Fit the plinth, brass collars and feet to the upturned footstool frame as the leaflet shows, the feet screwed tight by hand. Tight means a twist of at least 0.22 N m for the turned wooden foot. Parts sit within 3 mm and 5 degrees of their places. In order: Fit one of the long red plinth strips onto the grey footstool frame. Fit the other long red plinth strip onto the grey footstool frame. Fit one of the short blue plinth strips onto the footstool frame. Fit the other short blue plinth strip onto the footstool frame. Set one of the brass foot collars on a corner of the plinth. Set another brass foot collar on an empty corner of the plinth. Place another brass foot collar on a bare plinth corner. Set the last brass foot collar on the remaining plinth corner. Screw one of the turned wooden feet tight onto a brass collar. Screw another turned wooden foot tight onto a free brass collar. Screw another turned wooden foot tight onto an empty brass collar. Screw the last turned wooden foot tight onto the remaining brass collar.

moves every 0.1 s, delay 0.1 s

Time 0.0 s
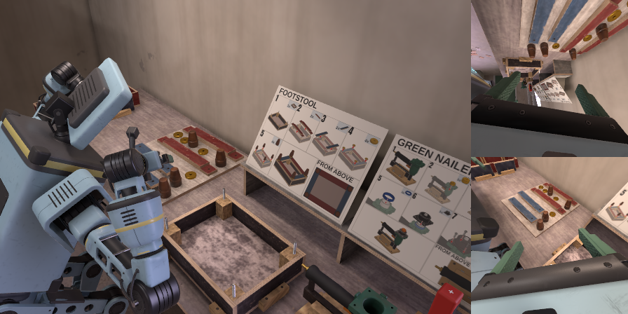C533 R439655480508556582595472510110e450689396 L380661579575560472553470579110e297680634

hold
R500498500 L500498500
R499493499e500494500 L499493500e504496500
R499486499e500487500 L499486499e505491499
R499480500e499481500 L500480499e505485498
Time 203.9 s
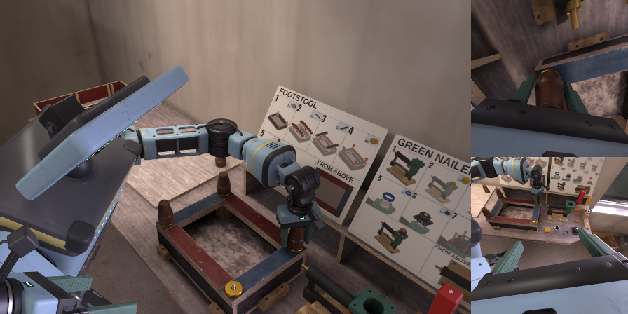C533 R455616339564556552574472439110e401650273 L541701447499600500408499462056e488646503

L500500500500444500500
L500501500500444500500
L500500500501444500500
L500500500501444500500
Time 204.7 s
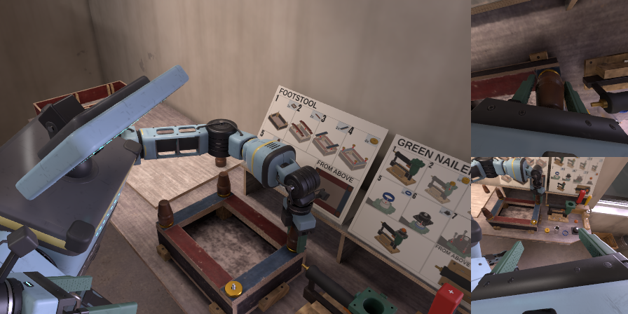C533 R454616339564556552574472439110e401650273 L541701447499600500547500412056e488646503

L500500500500444501500
L500500500500444500500
L500500500500444500500
L500500500500448500500
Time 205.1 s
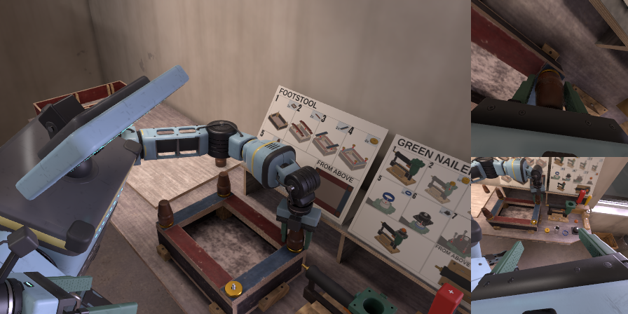C533 R455616339564556552574472439110e401651273 L541701447499600500594501466056e488647503

L500500500500467500500
L500500500500488500500
L500500500
hold
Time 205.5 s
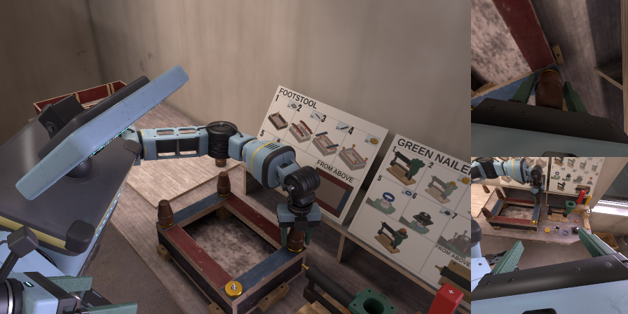C533 R455616339564556552574472439110e401651273 L541701448499600500600501505056e488648503

L500500500500501500481
L500500500500502500500
L500500500500506500500
L500500500500525500500
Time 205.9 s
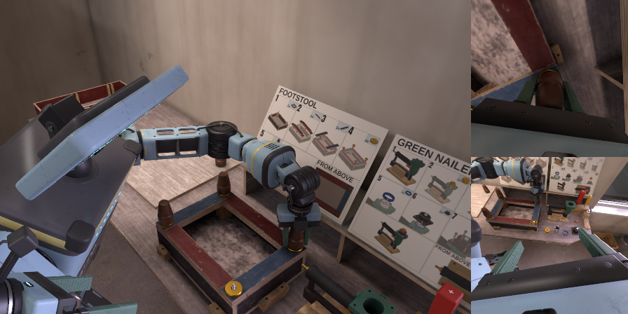C533 R454616339564556552574472439110e401650273 L541701447499600500600501501047e488648503

L500500500500545500500
L500500500500554500500
L500500500500556500500
L500500500500556500500
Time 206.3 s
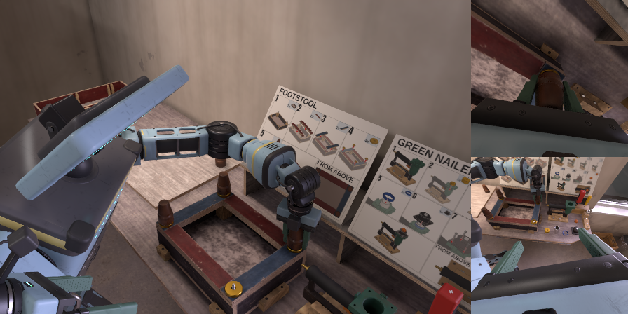C533 R455616339564556552574472439110e401650273 L541701447499600500575501434047e488647503

L499500500500556500500
L499500500500556500500
L499500500500556500500e500497501
L499500500500556500500
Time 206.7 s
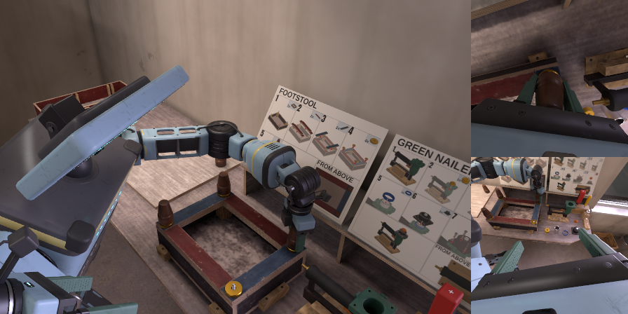C533 R455616339564556552574472439110e401651273 L541701447499600500501500400047e488647503

L499500501500556500500
L499500501500557501500
L499500501500557501500
L499500501500556500500
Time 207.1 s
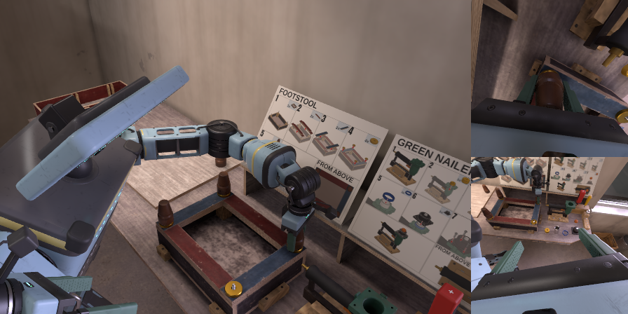C533 R455616339564556552574472439110e401650273 L541701447499600500426499432047e488646503

L499500501500556500500
L500500501500556500500
L500500502500556500500
L500500502500556500500
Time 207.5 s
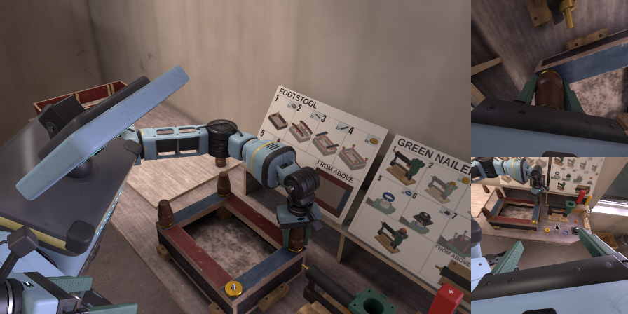C533 R454616339564556552574472439110e401650273 L541701447499600500400499509047e488646503

L500500502500556500500
L500500502500556500500
L500500502500556500500
L501500501500556500500
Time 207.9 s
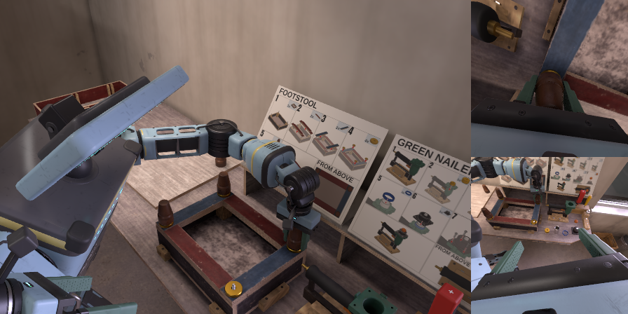C533 R454616339564556552574472439110e401650273 L540701447499600500440500580047e488646503

L501500501500555500500
L501500501500556500500
L501500501500556500500
L501500501500556500500e500496500
